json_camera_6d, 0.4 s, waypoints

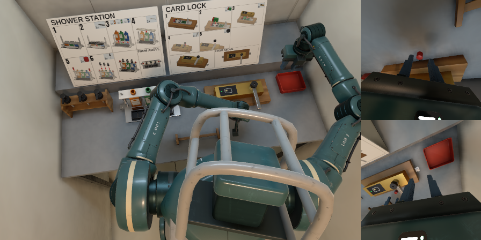R 455 -227 1041, 0 34 94, 100 -1 0, 34. L 248 -28 1115, 14 3 99, -93 -34 14, 38. Base. Camera 1089, 0 -35 -94
{"right": {"position": [0.455, -0.227, 1.041], "rotation": [-0.006, -0.940, 0.341, 1.000, -0.005, 0.002], "gripper": 0.034}, "left": {"position": [0.248, -0.028, 1.115], "rotation": [-0.343, 0.939, 0.017, -0.929, -0.342, 0.138], "gripper": 0.038}, "base": [0.000, 0.000, 0.000]}

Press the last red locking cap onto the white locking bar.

{"right": {"position": [0.455, -0.227, 1.041], "rotation": [-0.006, -0.940, 0.341, 1.000, -0.005, 0.002], "gripper": 0.034}, "left": {"position": [0.252, -0.030, 1.126], "rotation": [-0.338, 0.941, 0.016, -0.932, -0.337, 0.137], "gripper": 0.038}, "base": [0.000, 0.000, 0.000]}
